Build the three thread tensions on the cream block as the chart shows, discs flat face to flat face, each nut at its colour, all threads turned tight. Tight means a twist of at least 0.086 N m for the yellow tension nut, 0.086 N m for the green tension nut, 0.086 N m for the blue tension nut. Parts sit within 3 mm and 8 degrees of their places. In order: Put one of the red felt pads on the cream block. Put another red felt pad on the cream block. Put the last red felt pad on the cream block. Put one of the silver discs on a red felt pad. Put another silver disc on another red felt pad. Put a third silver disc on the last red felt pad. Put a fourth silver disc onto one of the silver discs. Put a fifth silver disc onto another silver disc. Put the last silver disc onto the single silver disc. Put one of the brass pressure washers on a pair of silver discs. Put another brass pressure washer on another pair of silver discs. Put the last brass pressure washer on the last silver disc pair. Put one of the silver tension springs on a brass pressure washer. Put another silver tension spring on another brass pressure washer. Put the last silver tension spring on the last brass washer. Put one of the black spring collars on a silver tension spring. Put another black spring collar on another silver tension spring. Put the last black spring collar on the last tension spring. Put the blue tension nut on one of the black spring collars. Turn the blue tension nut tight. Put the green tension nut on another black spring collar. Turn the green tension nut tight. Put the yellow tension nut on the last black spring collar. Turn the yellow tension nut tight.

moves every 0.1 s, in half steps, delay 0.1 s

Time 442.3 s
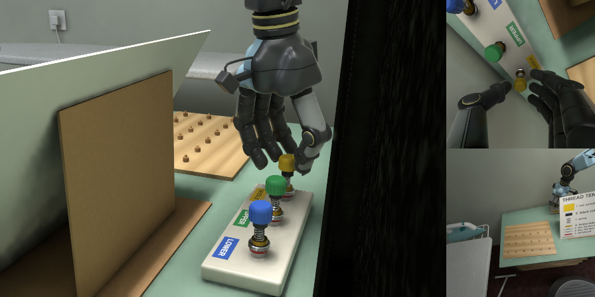C519 R524557397516598512442500581034t500470676i530527678m500527678r470527678e423419364

hold
hold
R498500499500502500500t500503500i500497500m500497500r500496500
R499500502500504500500t500505500i500495500m500496500r500495500
R498500504m500496500r500495500
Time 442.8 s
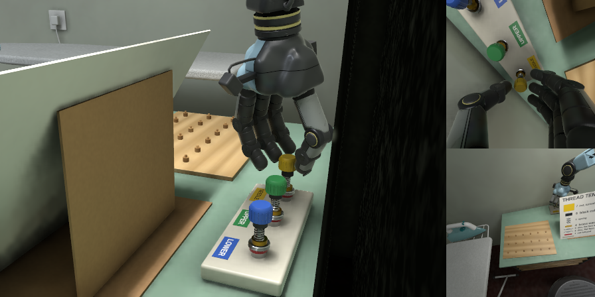C519 R523557397516598513440500580033t500470676i530527678m500527678r470526678e422420363

R499500502500504500500t500505500i500495500m500496500r500495500
Rt500499500i500495500m500496500r500496500
R500498500500506500500t500501500i500501500m500499500r500499500
R500500500500526500500t500503499i500500499r500499500
R499500502498548499500t500507498i500499499m500499499r500498499
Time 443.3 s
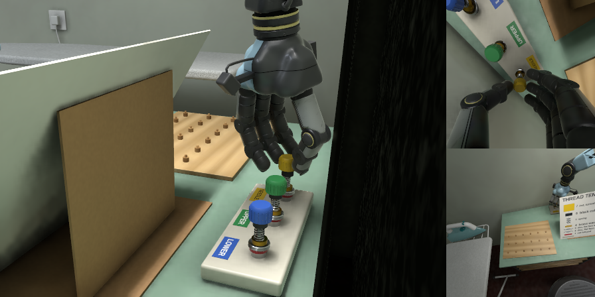C519 R523557397516598512443500582025t500473676i530520678m500522678r470520678e423419364

R498498504498564499500
R498498504500574500500i500498500m500497499
R499498502500580500500
R500498504498582499500
R500498504498582499500m500496499r500499500
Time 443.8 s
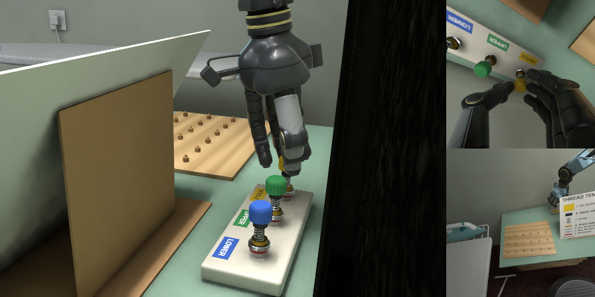C519 R523557397520598501498499600023t500476675i530519677m500523678r470518677e427409382

R500498504498586499500
R501498503498590499500
R501498503497584501500
R502498501499574502500
R502498501500552500500i500499500
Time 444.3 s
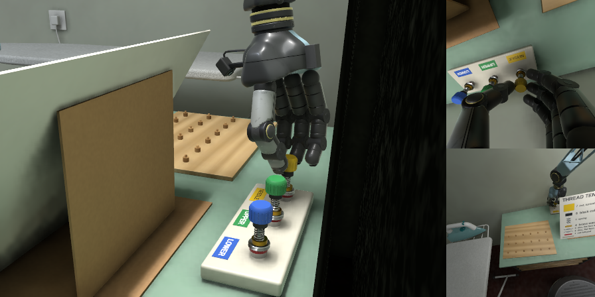C519 R523557397515598486568500573023t500476675i530519677m500523678r470517677e433405406

R502498501498524499500m500495499
R500498500
hold
hold
Rt500502500m500498500
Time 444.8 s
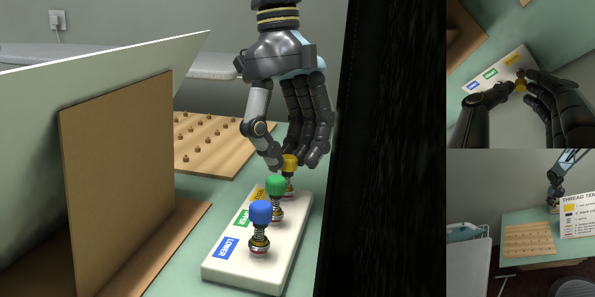C519 R524557397512598483584500555023t500476675i530518677m500523678r470517677e435405412

R500498500500498500500t500499500m500500499
R500498500500484500500i500501500m500501500r500501500
R498500499500462500500
R498500499500438500500t500499500i500502500m500501500r500502500
R497500497499422502500t500499500i500503500m500502500r500503500
R499500497502416501500t500495500i500505500m500504500r500505500
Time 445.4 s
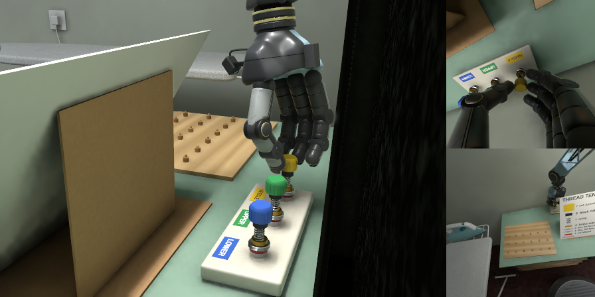C519 R523557397516598486567500575026t500474676i530519677m500524678r470518677e433404407

R499500497502414501500m500503500
R497500497502416501500t500497500i500505500r500506500
R498500499502416501500i500504501
R499502497502418501500r500504501e474542392
R500502496503420499500i500502501
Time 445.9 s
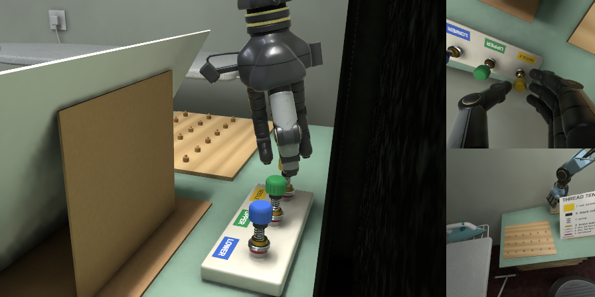C519 R523557397520598500495501600034t500470676i530525677m500527678r470525677e427408383

R501502498503426499500
R501500498502436501500i500501500
R500500500502462501500
R500500500
hold
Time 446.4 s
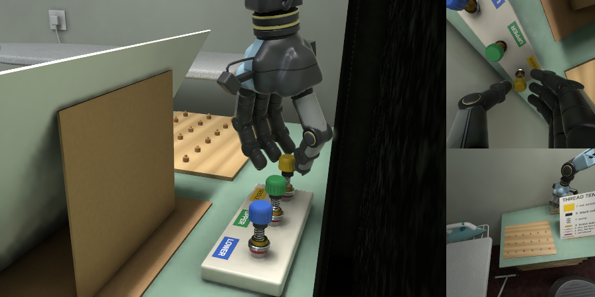C519 R523557397516598512440500580034t500470676i530527678m500527678r470527678e423419363

hold
R499502497500502500500t500502500i500497500m500498500r500497500
R499502497500504500500t500505500i500495500m500495500r500495500
Ri500495500m500495500r500495500
R500500500500502500500t500505500i500495500m500495500r500494500
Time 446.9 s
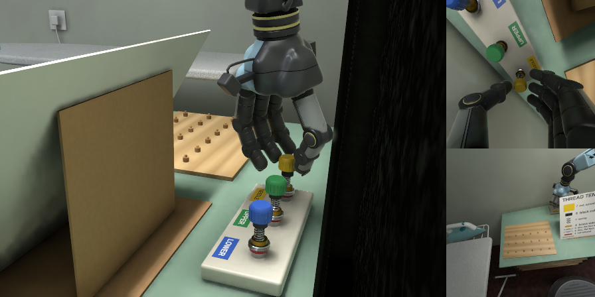C519 R523557397516598513440500580030t500472676i530525678m500525678r470525678e422419363

R500498500500504500500t500505500i500495500m500495500
R500498500500508500500t500502499i500499499m500499499r500499499
R499500502498526499500t500504498i500499499m500498499r500500499
R499500502498546499500t500505498m500497499r500500499
R498498504500564500500i500498500m500496499r500498500
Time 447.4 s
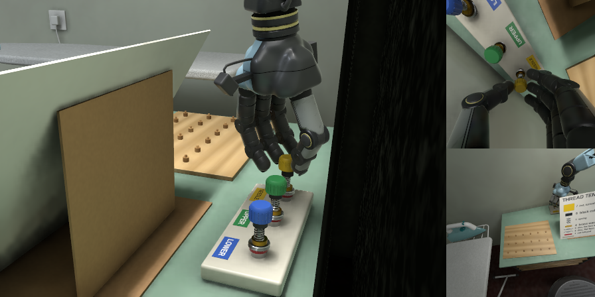C519 R523557397518598511448500586024t500475676i530520677m500523678r470520678e423417366

R498498504500574500500t500505499
R498498504500580500500m500496499
R500498504498582499500m500495499
R501498503498584499500
R501498503498584499500t500505499i500499500r500499500
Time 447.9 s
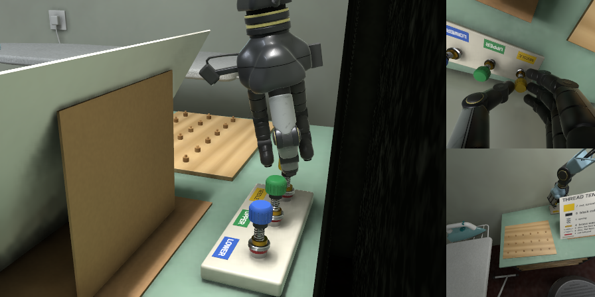C519 R523557397520598498512499599023t500476676i530518677m500523678r470518677e428407387

R503498503499586502500m500494499
R503498503499582502500
R503498503497576501500t500505498m500493498r500499500
R502498501498556499500
R502500501498526499500
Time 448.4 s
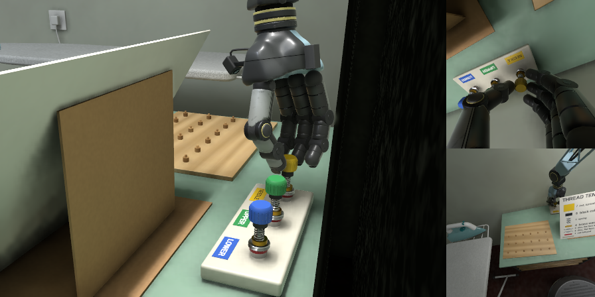C519 R523557397513598485577500564023t500476676i530517677m500522679r470517677e434405409

hold
R500498500
hold
Rt500503499m500497499
R500498500500498500500t500501500m500499500
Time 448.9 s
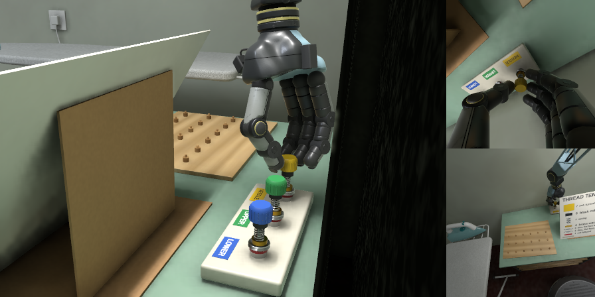C519 R524557397512598483584500555023t500476676i530517677m500522679r470517677e435405412

R500498500500486500500t500499500i500501500m500501500r500501500
R498498499500464500500
R498500499500440500500t500499500i500502500m500501500r500502500
R497500497499424502500i500502500m500502500r500502500
R497500497500416500500t500495500i500506500m500505500r500506500
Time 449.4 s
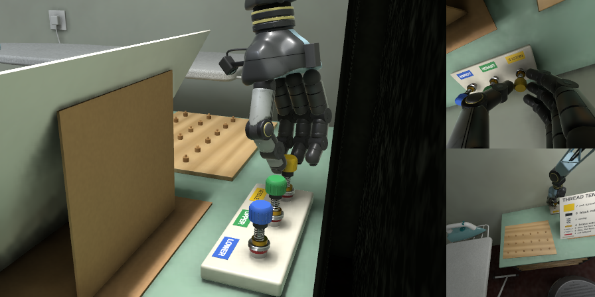C519 R523557397516598487562500579026t500474676i530518677m500524679r470518677e433404407

R499500497502414501500t500494499i500508500r500508500
R497500497502416501500t500496499m500503499r500507500
R500502496502418501500t500499500r500505501e470534390
R499502497502418501500i500502501
R500500496502420501500m500499500
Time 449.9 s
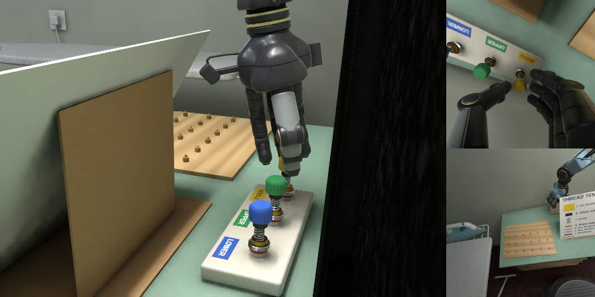C519 R523557397520598501489501599035t500470676i530526677m500528678r470527678e427408383

R501500498502424501500
R501502498502434501500
R501502498503460499500
R500500500503486499500
hold
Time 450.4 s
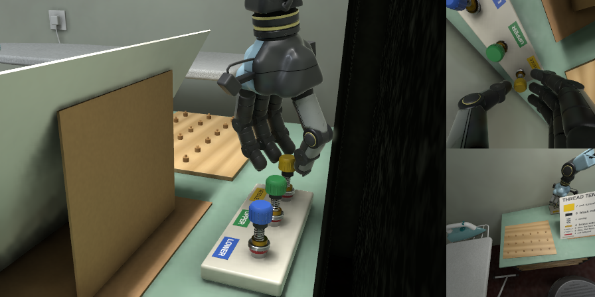C519 R523557397516598513440500580034t500470676i530527678m500527678r470527678e422419363

hold
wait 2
R499500497t500504500i500496500m500497500r500496500
R497502497500502500500t500505500i500494500m500495500r500494500
R499502497500504500500t500505500i500494500m500495500
R500500500t500505500i500494500m500495500r500494500
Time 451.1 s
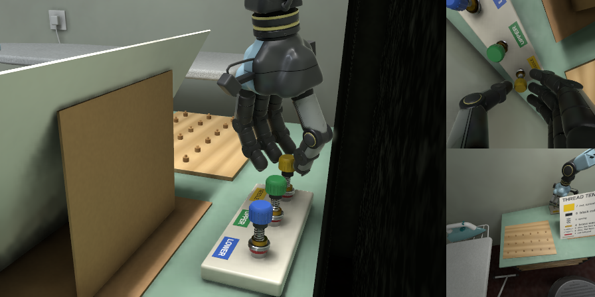C519 R523557396517598513440500580029t500472676i530524678m500525678r470524678e422420363

R502498501500504500500t500505500m500499500
R500498500500508500500t500502499i500499499r500499499
R499500502498526499500t500504498i500499499m500497499r500499499
R499500502498546499500
R500498504500564500500t500505499i500498500m500494499r500498500
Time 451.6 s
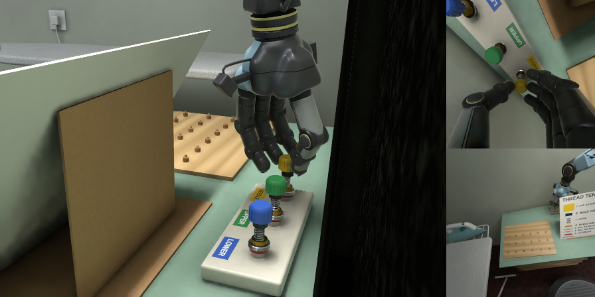C519 R523557396518598511448500586024t500476676i530519678m500523678r470519678e423417365

R500498504500574500500t500505499
R500498504498578499500
R500498504498582499500i500498499m500494498r500499499
R503498503500584500500t500505498
R503498503500584500500t500506498m500494498r500499500
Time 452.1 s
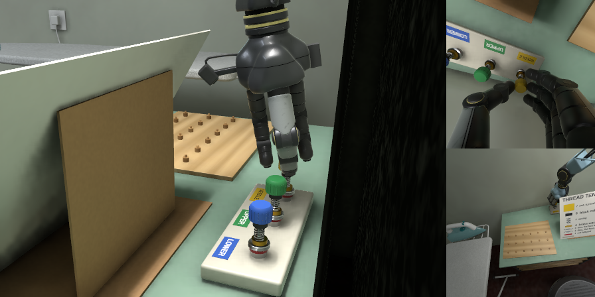C519 R523557397521598498513500599023t500477676i530517677m500523679r470517677e428407387

R504498502497584501500
R504498502497582501500
R504498502497576501500
R504498502498554499500
R502498501498526499500
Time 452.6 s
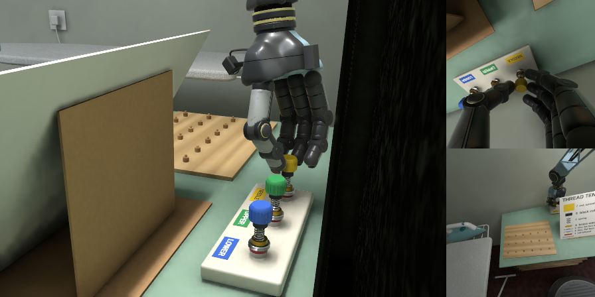C519 R523557397513598485577500564022t500477676i530516677m500523678r470516677e434405409

hold
hold
R503500499499498502500t500503499m500496499
R500498500499492502500t500501500m500499500
R500498500500474500500t500499500m500501500
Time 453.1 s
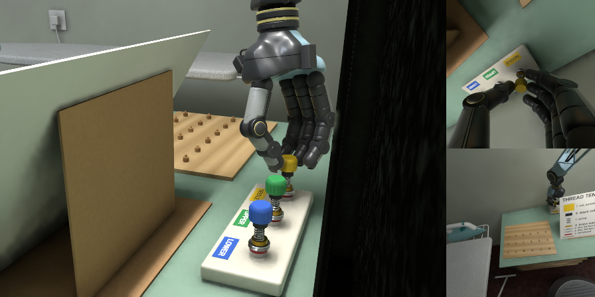C519 R523557397511598483584500555023t500477676i530516677m500523678r470516677e435405412

R499500497500452500500i500501500r500501500
R497500497500432500500i500502500m500501500r500502500
R497500497500418500500t500500499m500502500
R497500497502414501500t500497500i500504500m500503500r500504500
R497502497502416501500t500494500i500508501m500505500r500508501e473518394
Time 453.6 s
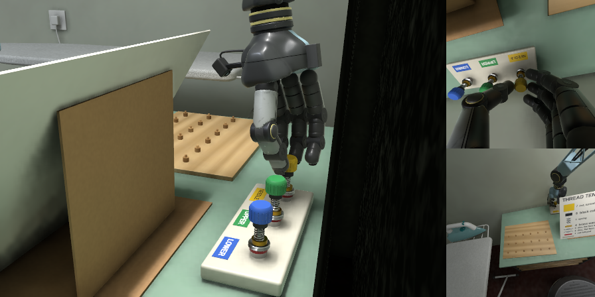C519 R523557397518598489549501587026t500475676i530517677m500524679r470518677e432404401

R500502496502418501500i500508501m500503500r500508501
R500500496502420501500t500497500i500506501m500501500
R500500496502420501500r500503500
R499502497502422501500r500502500
R500502496503426499500i500501500
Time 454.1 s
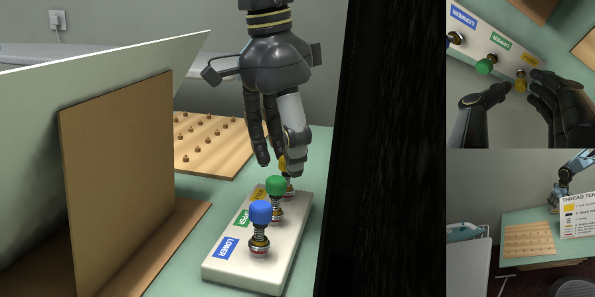C519 R523557397519598504476501597035t500470676i530526678m500528679r470526678e425411375

R502500496503444499500i500501500
R501500498502472501500
hold
hold
hold
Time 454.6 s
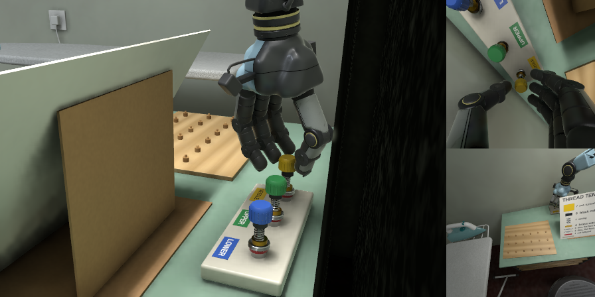C519 R523557396516598512439500580035t500470676i530527678m500528679r470527678e422420363

hold
R499500502t500502500i500499500m500497499r500498500
R499500502500502500500t500505500i500495500m500494499r500495500
R499500502500504500500t500505500r500495500
Rt500505500i500495500m500495500r500495500
R500500500500502500500t500505500i500495500m500496500r500495500
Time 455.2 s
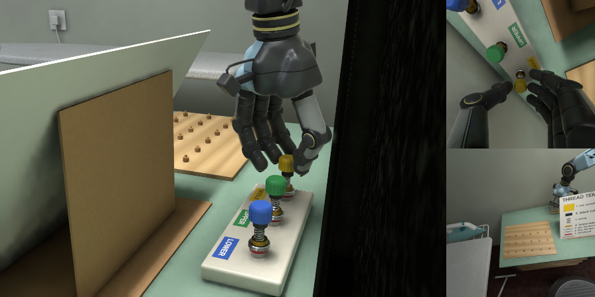C519 R523557397516598512441500581027t500473676i530524678m500524678r470523678e423419363

R500500500500508500500t500501500i500501500m500501500r500499500
R500498500500526500500t500503498i500500499m500499499r500499499
R499498502498546499500t500505498i500499499m500497499r500499499
R498500504498564499500
R500500504500574500500m500495499r500499500
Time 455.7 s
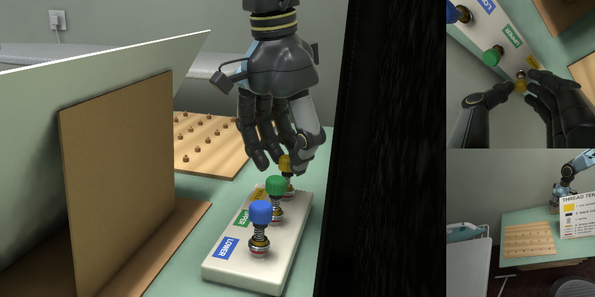C519 R523557396518598509457500590024t500476675i530521677m500523678r470520677e424415368

R500498504500580500500m500496499
R500498504498582499500i500499500
R502498505498584499500t500504499r500499500
R503498503498584499500
R503498503498586499500
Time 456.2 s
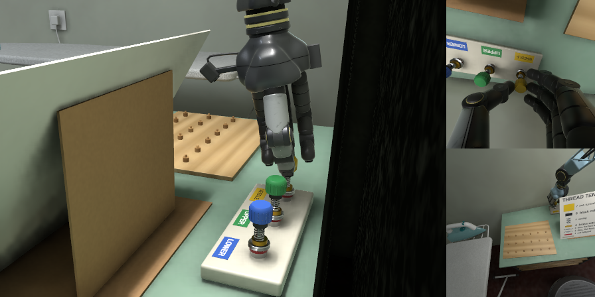C519 R523557397520598495528500596023t500476675i530519677m500523678r470519677e429406392

R504498502498582499500m500495499
R504498502498576499500
R504498502497554501500i500499500
R502498501499526502500
R501500498t500505499
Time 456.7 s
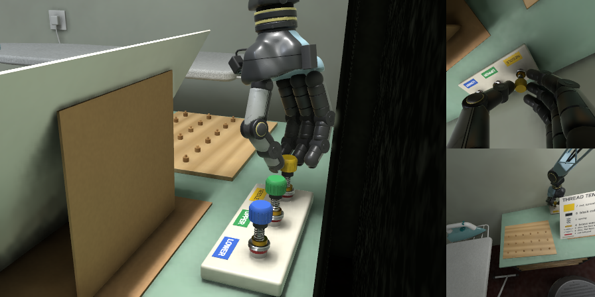C519 R523557397512598483582500557023t500476676i530519677m500523678r470518677e435405412

Rt500504499
Ri500501500
Rt500502499m500498499
R501500498498498499500t500500499i500499500m500500501
R501500498498484499500t500499500i500501500m500501500r500501500
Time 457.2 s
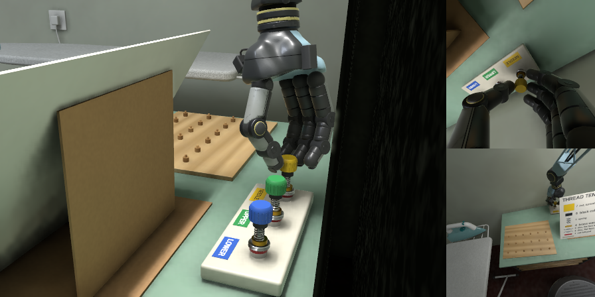C519 R523557397511598483584500555023t500476676i530519677m500523678r470518677e436405412

R499500497500464500500
R497500497502442501500t500499500i500502500m500501499r500502500
R497500497500424500500t500499500i500502500m500502500r500502500
R499500497500416500500t500495500i500505500m500505500r500506500e471506408
R499500497502416501500t500496500i500506501m500504500r500507501
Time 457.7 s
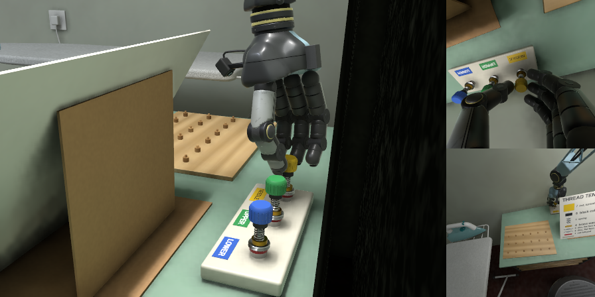C519 R523557397517598488556501583027t500475676i530520677m500525678r470520677e432404403

R498500495502418501500i500505501m500502500
R499500497502418501500i500503501
R498500499502420501500i500502500m500499500r500502500
R500500496502420501500
R500502496502424501500
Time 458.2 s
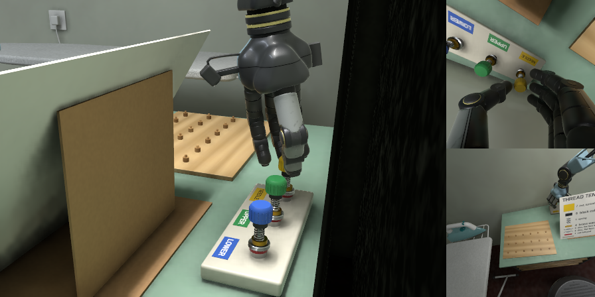C519 R523557397520598503483501599034t500471676i530526678m500528678r470527678e426410378

R502502496503432499500
R501502498503456499500
hold
hold
hold
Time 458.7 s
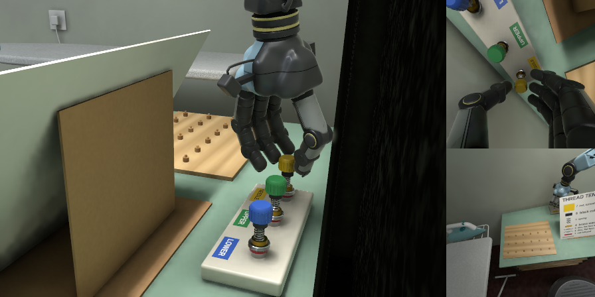C519 R523557396517598513439500579033t500471676i530527678m500528678r470527678e422420362

R499500502500502500500t500501500i500499500m500498500r500498500
Rt500505500i500496500m500494500r500495500
R501498503500504500500r500495500
Rt500505500i500496500m500494500r500495500
R500500500500504500500t500499500i500496500m500495500r500495500
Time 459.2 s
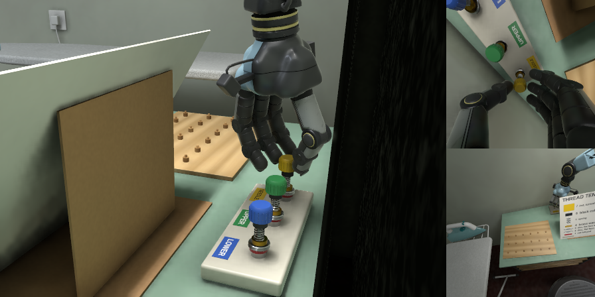C519 R523557397517598512441500580026t500474676i530524678m500523678r470524678e422419363

R499500502500508500500t500499500i500496500m500499499
R499500502500526500500t500503499i500501500m500498499r500500499
R500500500500546500500t500507498i500500499m500497499r500500499
R499498502500564500500t500508498m500496499r500499499
R499498502498574499500i500499500
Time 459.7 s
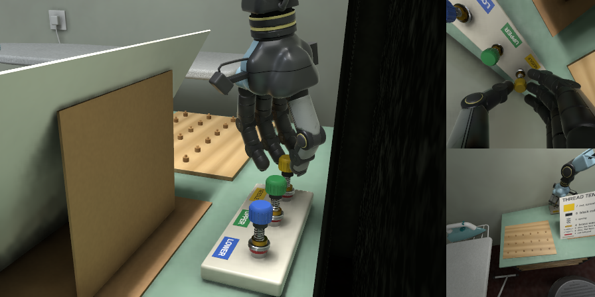C519 R523557397519598509457500590023t500475676i530521678m500522678r470520677e423416368

R498498504498580499500m500495499
R500498504498582499500
R501498503499582502500
R501498503499584502500m500494498
R501500503498586499500i500499500r500499500
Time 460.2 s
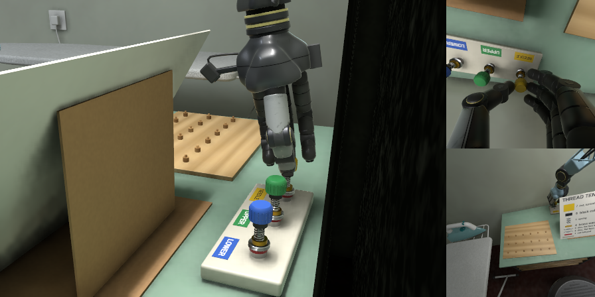C519 R523557397520598495528499596023t500476676i530521678m500522679r470519677e429406392

R501498503498582499500
R502498501497574501500
R502498501497554501500
R502498501497526501500
hold
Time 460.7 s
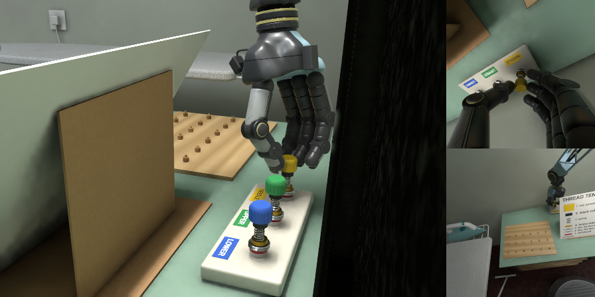C519 R523557397512598483582500557022t500477676i530520677m500523679r470518677e435405411

hold
hold
R500498500500498500500t500502499m500497499
R500498500500494500500t500501500m500500501
R500498500500474500500t500499500i500501500m500501500r500501500
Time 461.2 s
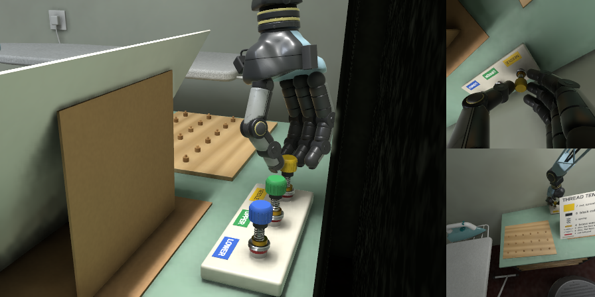C519 R524557397511598482584500555023t500476676i530520677m500523679r470518677e436405412

R498500499500452500500
R499500497500432500500t500499499i500502500m500501499r500502500
R498500499502418501500t500499500i500502500m500502500r500502500e473502413
R499500497502414501500t500495500i500505500m500505500r500506500
R498500495502418501500t500495500i500505501m500504500r500507501
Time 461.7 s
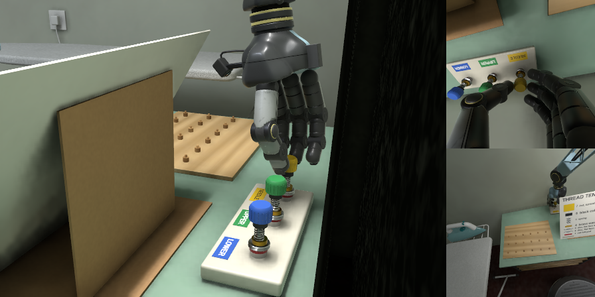C519 R524557397518598489549501587027t500474676i530521678m500524678r470519677e432405400

R498500499502420501500t500497500
R498502499502420501500i500503501r500504501
R500502496503420499500i500502500
R500502496503422499500
R499500497502426501500m500499500e479554410
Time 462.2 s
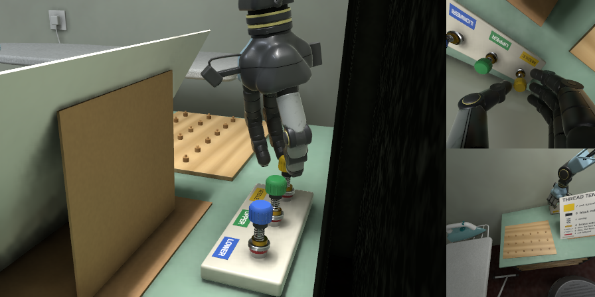C519 R523557397520598504476501597035t500470676i530527678m500528679r470527678e425411376

R501500498502442501500
R501502498502470501500
hold
hold
hold
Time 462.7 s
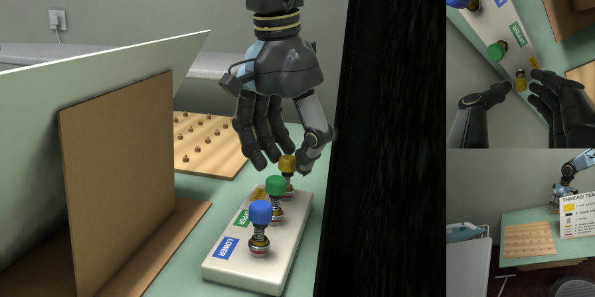C519 R523557397516598513439500579034t500470676i530528678m500527678r470527678e422420362

hold
R500500500500502500500t500501500i500498500m500498500r500498500
R498500499t500505500i500495500m500494500r500495500
R498500499500504500500i500495500r500495500
Rt500505500i500495500m500494500r500495500
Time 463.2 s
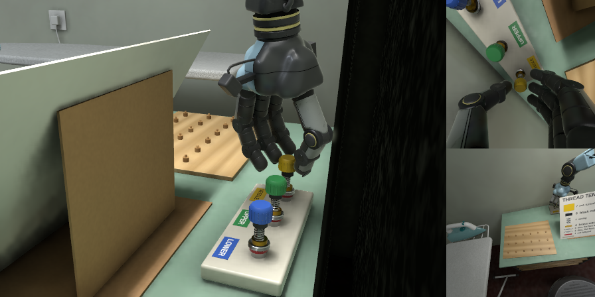C519 R523557397516598513440500580030t500471676i530526678m500525678r470525678e422420362

R500498500500504500500t500505500i500495500r500495500
R500500500500508500500t500501500i500499500m500498500r500499500
R499500502500526500500t500504498i500499499m500497498r500499499
R501500503498546499500t500505498i500499499m500496498
R501498503498564499500
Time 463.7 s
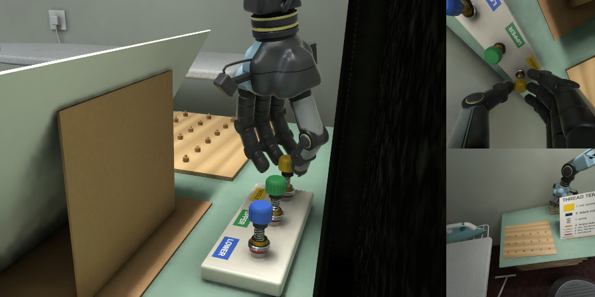C519 R523557397517598511448499586023t500475676i530521678m500522679r470520678e423418365

R500498504498574499500t500505499i500498500m500494499r500498500
R500498504501580498500
R501498503498582499500
R501498503498582499500
R503498503498584499500t500505499i500499500m500493498r500499500
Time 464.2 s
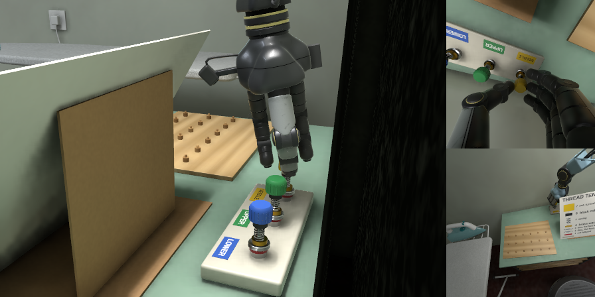C519 R523557397520598498513500599022t500476676i530518677m500522679r470518677e428407387

R503498503498586499500t500506498
R504498502497582501500
R504498502499574502500
R503498499500554500500
R503498499498526499500
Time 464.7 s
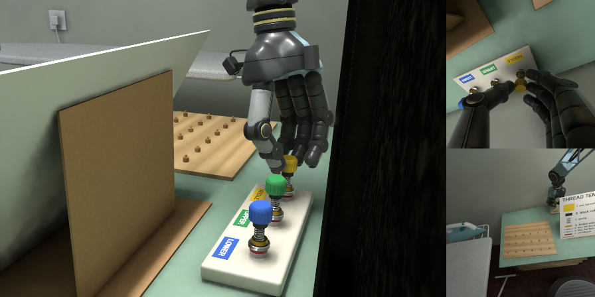C519 R523557397513598485577500564022t500476676i530517677m500522679r470517677e434405409

hold
hold
Rt500504499m500495499
R500498500500492500500t500501500m500498500
R501498498500472500500t500499500m500501500
